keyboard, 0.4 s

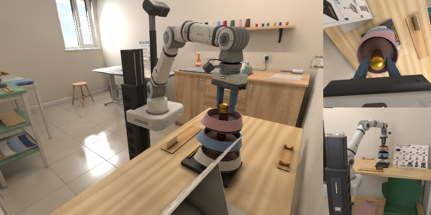R 219 229 580, -1 100 0, -45 -1 89, 44. Base. Camera 500, -1 36 93, 100 3 0

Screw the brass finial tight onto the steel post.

> d1 s1 i1 q48
